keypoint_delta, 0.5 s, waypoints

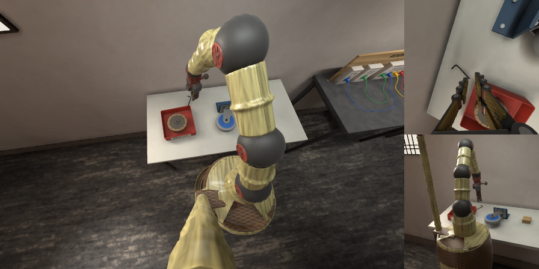R -55 768 577, -7 98 17, 55 18 -82, 18. Camera 1731, 0 93 36, 100 0 0

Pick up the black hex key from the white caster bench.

R444574550503511441534497482
